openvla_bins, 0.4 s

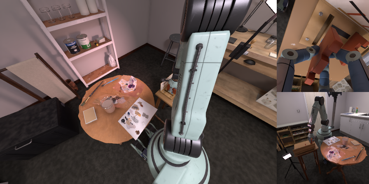R 281 -21 753, 16 47 87, 68 -69 24, 6, tips 0 -14 145, 6 8 142, -5 8 142. Base. Head -45 55. Camera 665, 0 -57 -82

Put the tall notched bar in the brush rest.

116 128 138 130 131 126 14 128 128 128 128 128 128 128 128 128 128 128 128 128 128
